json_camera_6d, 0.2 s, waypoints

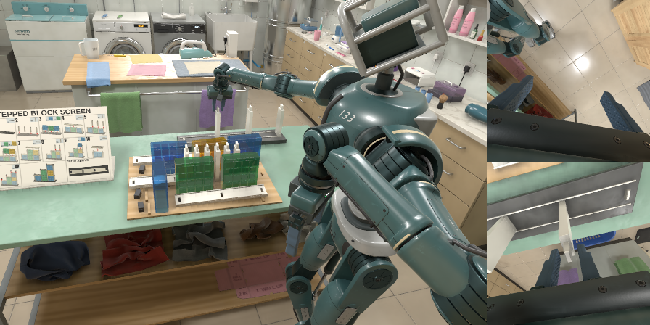R -124 -260 1644, -15 64 75, -96 8 -26, 29. L 125 140 700, -7 84 54, -55 41 -72, 110. Base. Camera 855, 7 -84 -53
{"right": {"position": [-0.124, -0.260, 1.644], "rotation": [0.230, 0.766, -0.600, -0.961, 0.082, -0.263], "gripper": 0.029}, "left": {"position": [0.125, 0.140, 0.700], "rotation": [0.830, 0.349, -0.436, -0.554, 0.415, -0.722], "gripper": 0.110}, "base": [0.000, 0.000, 0.000]}

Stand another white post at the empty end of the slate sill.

{"right": {"position": [-0.119, -0.272, 1.626], "rotation": [0.231, 0.765, -0.601, -0.961, 0.083, -0.263], "gripper": 0.029}, "left": {"position": [0.125, 0.140, 0.700], "rotation": [0.830, 0.349, -0.436, -0.554, 0.415, -0.722], "gripper": 0.110}, "base": [0.000, 0.000, 0.000]}
